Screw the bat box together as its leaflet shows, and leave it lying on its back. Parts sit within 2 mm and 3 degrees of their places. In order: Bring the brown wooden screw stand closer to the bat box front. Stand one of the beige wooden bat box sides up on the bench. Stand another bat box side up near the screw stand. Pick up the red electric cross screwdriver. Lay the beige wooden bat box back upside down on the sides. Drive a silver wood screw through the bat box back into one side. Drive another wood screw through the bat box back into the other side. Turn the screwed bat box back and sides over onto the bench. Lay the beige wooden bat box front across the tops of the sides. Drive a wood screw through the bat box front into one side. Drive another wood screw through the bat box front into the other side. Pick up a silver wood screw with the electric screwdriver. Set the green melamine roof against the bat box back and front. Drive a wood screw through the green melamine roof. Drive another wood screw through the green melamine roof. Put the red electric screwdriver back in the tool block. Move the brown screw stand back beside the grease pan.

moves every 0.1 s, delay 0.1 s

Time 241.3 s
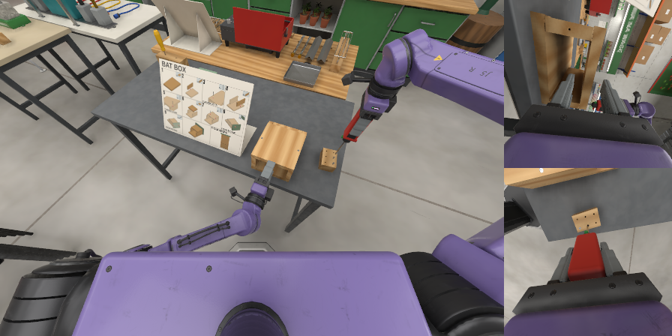C560 R585604349504600498538501593046e620543275 L517633330539501592500400501050e417637249 E500560

hold
hold
hold
hold
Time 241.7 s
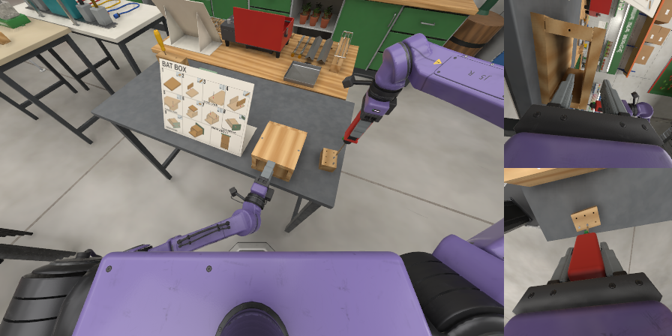C560 R586604349504600498538500592046e620543275 L517633330539501592500400501050e417637249 E500560

R500502500 L479509498498498503500
R499505500 L459517498495497506500
R498508500 L443521504493496509500e455482493
R498508500 L442516514492497509516e456478500
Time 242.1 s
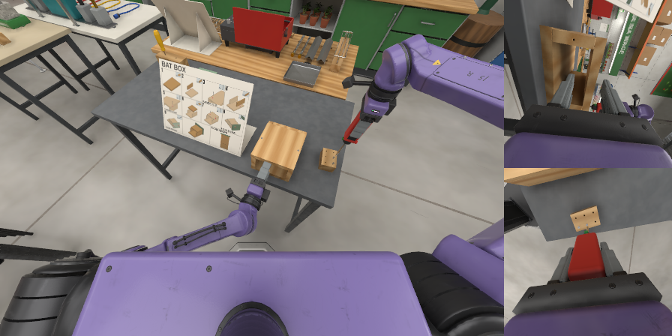C560 R585605349504600498538501592046e620543275 L508637329537506593505400505050e408634247 E500560

R499508500 L445509526492498510500e460475509
R500508500 L450501535492499511500
R500507499 L457491541493500513500
L462485544493500514500
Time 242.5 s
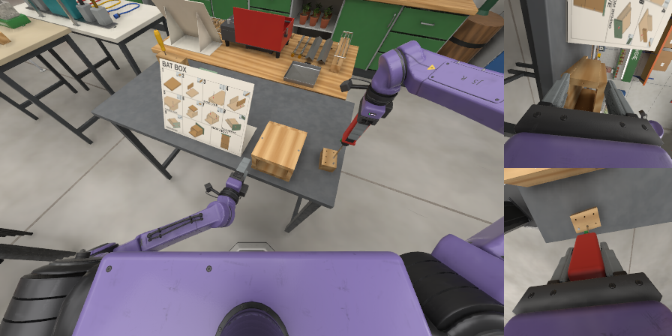C560 R585607349504600498538500592046e621544276 L489640339534519592517402514066e394624252 E500560

L469477545493502514500
R502504501 L474470545493502514500
R502499501 L481463542493503514500
R502493500 L486458538494504514500
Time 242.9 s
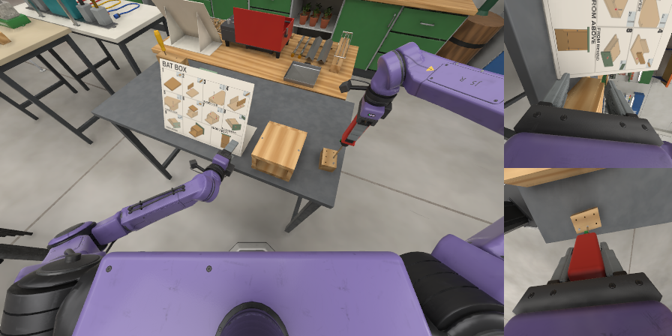C560 R585608349504600498538500592046e621544276 L478631354531532589533408522066e388612265 E500560

R501484500 L491453533494505515500
R500473500 L495449528494505514500
R499465499 L499444521494505514500e507467536
R499459499 L503443515495506514500e510468534
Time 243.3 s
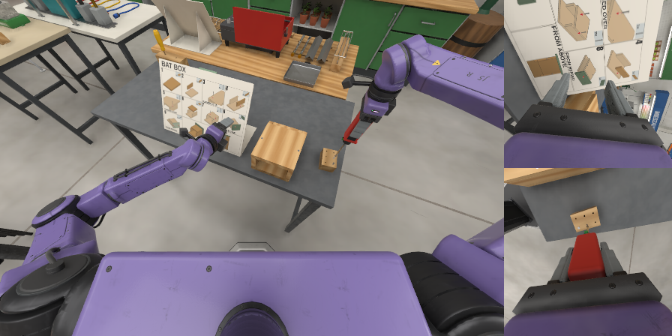C560 R585602349504600498538501592046e620541274 L474614366529544585550418526066e387599278 E500560

R498451500498500500500 L508441509495506514500
R498444502497500500500 L509445505496506512500
R497439502495500500500 L507461501497504508500
R497438502495501499500 L503481500
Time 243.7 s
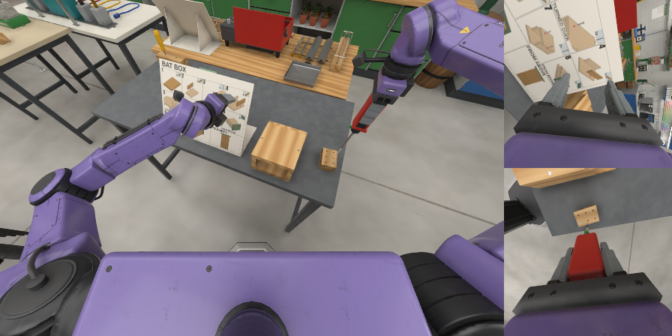C560 R585585349504600496538503592046e615533275 L477594369527554580565429526066e391588289 E500560

R496438501495501499500
R497438501496500499500
R499438501496500499500
R501439500497500499500
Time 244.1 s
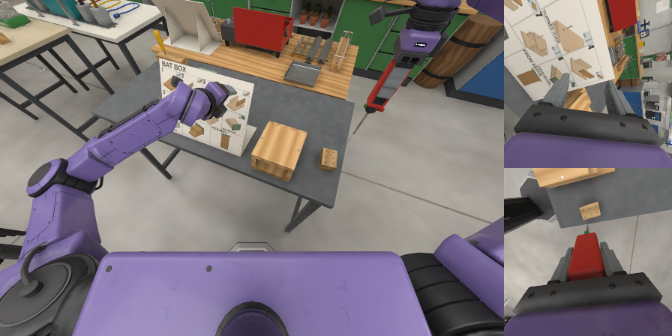C560 R584563350504599489539508592046e604522277 L477591369526555579566430527066e392587290 E500560

R502439498
R503439497501500500500
R503438497507500500500
R502442497511499501500
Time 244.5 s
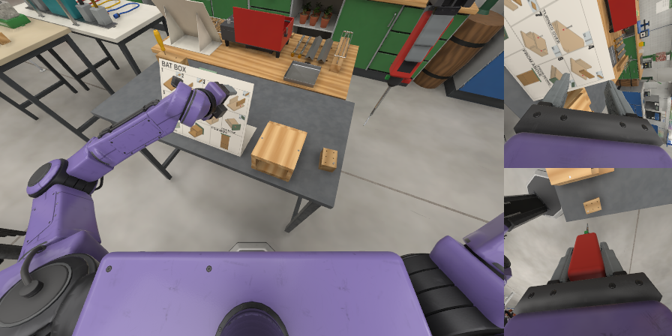C560 R585541349504599488539509592046e591513277 L477591369526555579566430526066e391587289 E500560

R501460498509499500500
hold
hold
R500500501500500500500
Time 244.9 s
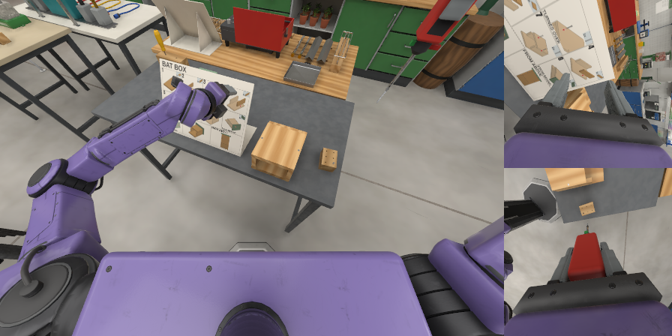C560 R586528349504600498538501593046e588511276 L477591369526555579566430526066e391587290 E500560

hold
hold
hold
R499499498 L499499498
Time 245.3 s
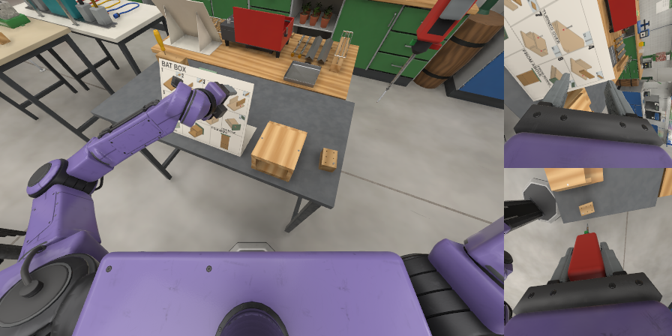C560 R586528349504600498538501593046e589511275 L477591369526555579566430526066e391587289 E500560

R499499498 L499499499
hold
hold
hold
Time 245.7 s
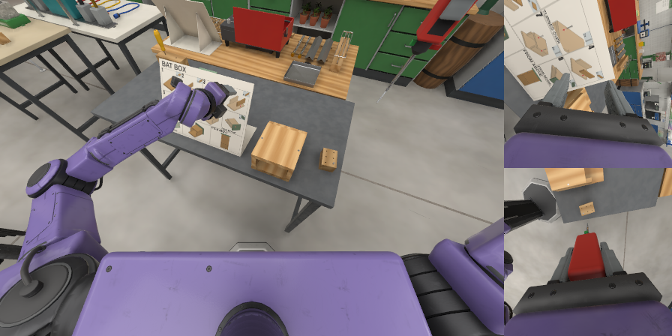C560 R585528349504600498538501593046e589511275 L477591369526555579566430526066e391587289 E500560

B500500501
R499499499 B500500507
B500500517
B500500530
R497498500 L497500500 B500500541
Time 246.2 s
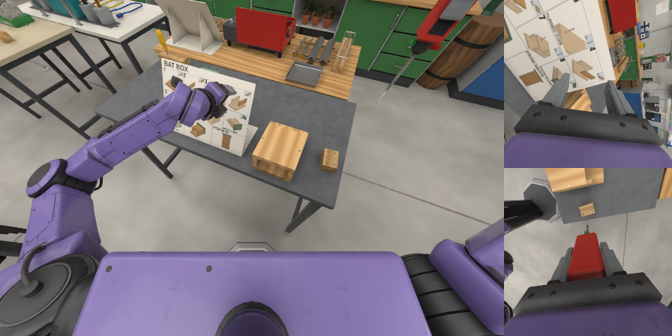C560 R585528349504600498538501593046e588511276 L477591369526555579566430526066e390587288 E500560

B500500551
L497500499 B500500560
R498499500 L498499499 B500500568
B500500574
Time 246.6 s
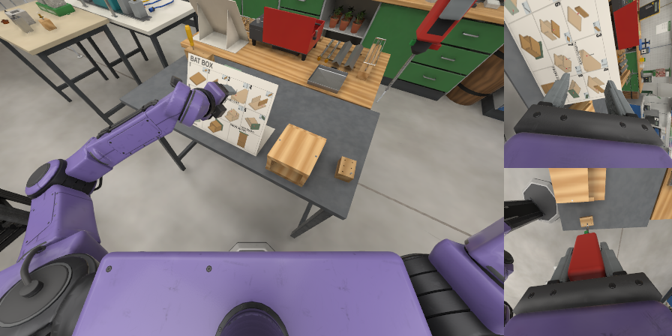C560 R585528349504600497538501592046e587511277 L477591369526555579566430526066e389587286 E500560

B500500579
L498500499 B500500584
R498498499 B500500587
B500500587
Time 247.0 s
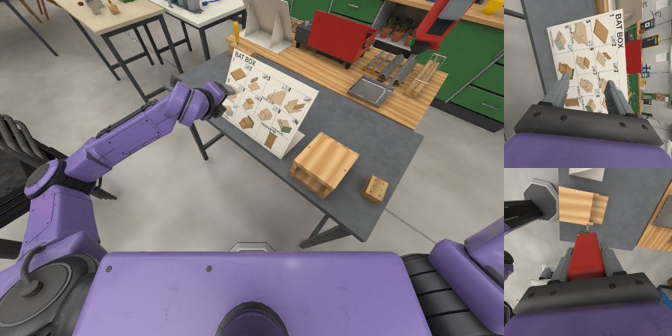C560 R585528349504600497538501593046e587511278 L476591369526555579566430526066e388587285 E500560

B500500585
B500500583
B500500579
B500500573
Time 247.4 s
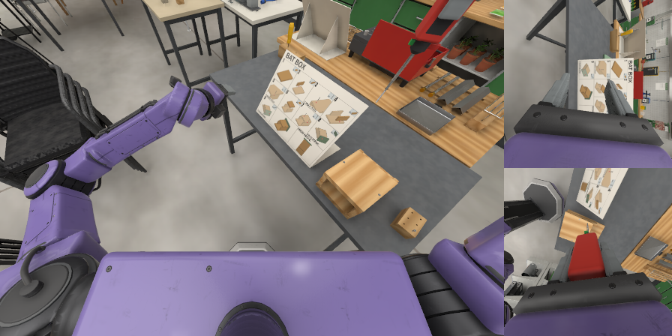C560 R585528349504600497538501593046e587511277 L476591369527555579566430526066e389587286 E500560

B500500566
L501499499 B500500558
R501499499 B500500549
B500500538
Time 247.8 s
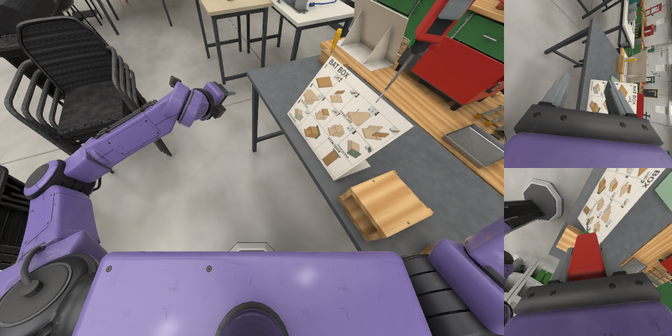C560 R585528349504600497538501593046e588511276 L476591369527555579566430526066e390587287 E500560

R502499498 L502500500 B500500527
R502499498 B500500515
R503499498 L502500500 B501500505
B505500500
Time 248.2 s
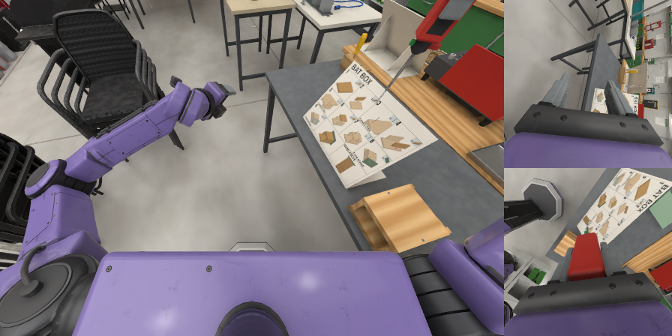C560 R585528349504600498538501593046e589511275 L477591369527555579566430526066e391587289 E500560

R501499499 B511500499
B518500499
B525500499
B532500499
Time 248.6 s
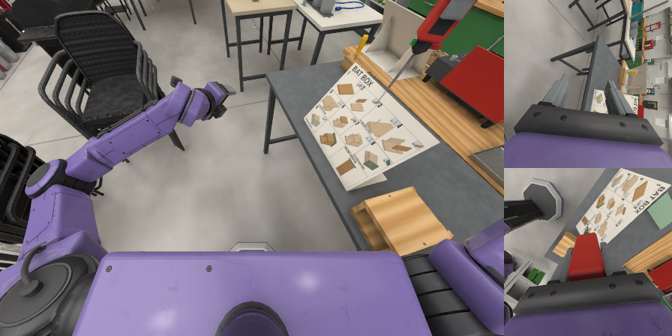C560 R585528349504600498538500593046e589511277 L477591369526555579566430526066e391587292 E500560

B538500499
B544500499
B550500499
L500500501 B555500499
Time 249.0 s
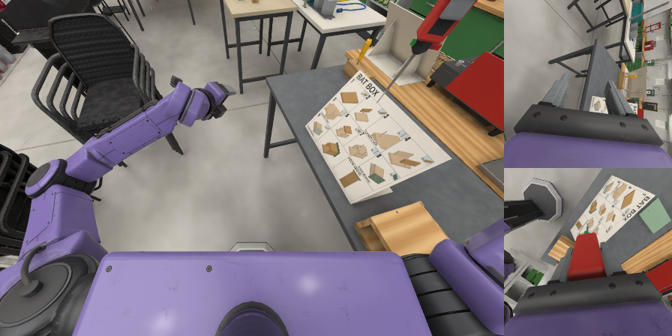C560 R585528349504600498538501593046e589511278 L477591369526555579566430526066e391587292 E500560

B559500499
B564500500
B568500500
B572500499
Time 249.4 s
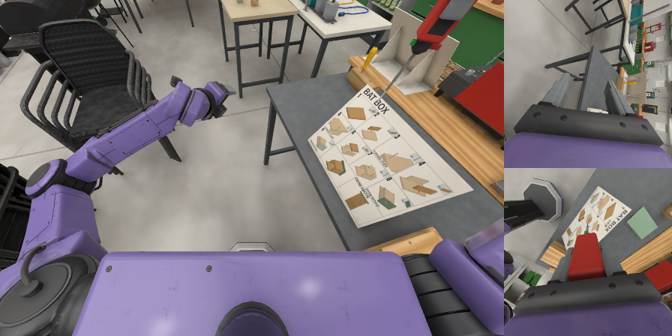C560 R585528349504600498538501593046e589511279 L477591369526555579566430526066e391587293 E500560

B574500499
B576500499
B578500499
B579500499
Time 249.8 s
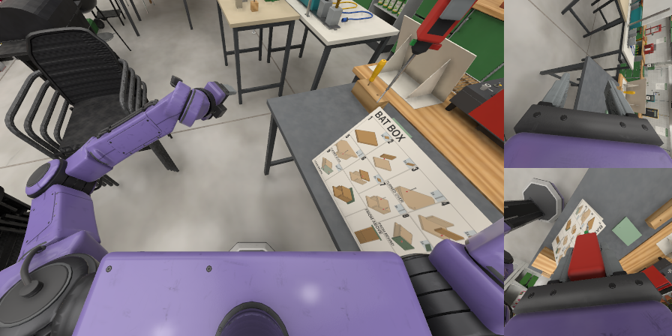C560 R585528349504600498538501593046e589511279 L477591369526555579566430526066e391587293 E500560

B580500499
B580500499
B579500499
B577500499
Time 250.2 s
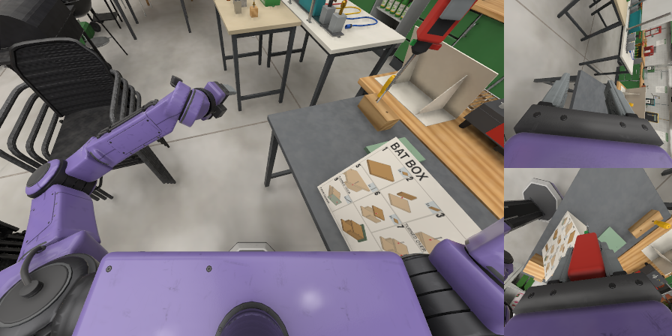C560 R585528349504600498538501593046e589511279 L477591369526555579566430526066e391587293 E500560

B576500499
B574500499
B570500500
B566500500
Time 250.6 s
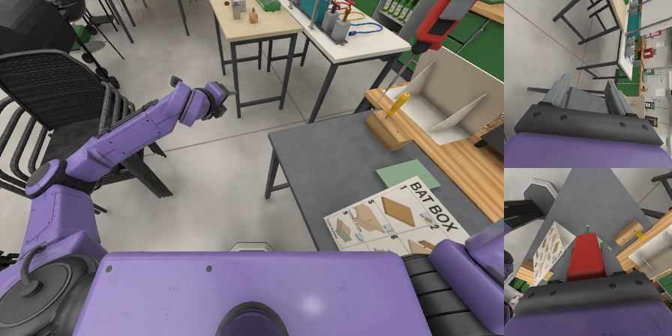C560 R585528349504600498538501593046e589511278 L477591369526555579566430526066e391587292 E500560

B563500499
B559500499
L500499498 B553500499
B547500500
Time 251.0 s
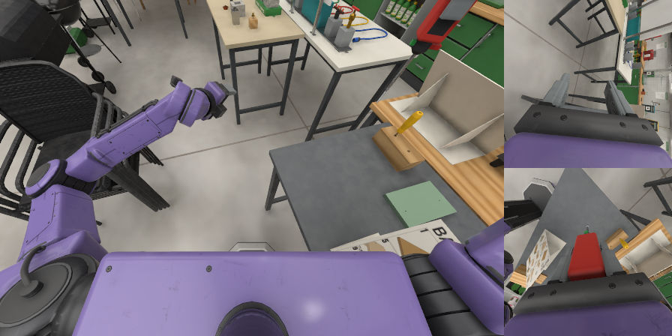C560 R585528349504600497538501593046e589511277 L477591369526555579566430527066e391587291 E500560

B542500500
B537500500
B530500500
B523500500
